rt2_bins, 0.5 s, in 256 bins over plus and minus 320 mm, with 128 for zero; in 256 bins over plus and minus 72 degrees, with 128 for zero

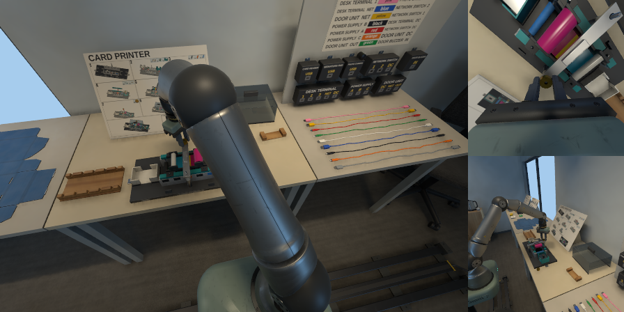R 578 219 109, 0 0 -100, -74 67 0, 25. Base. Head -11 50. Camera 8 135 672, 62 -13 -77, -20 -98 0

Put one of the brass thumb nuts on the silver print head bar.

0 128 128 128 128 128 128 163 128 128 128 128 128
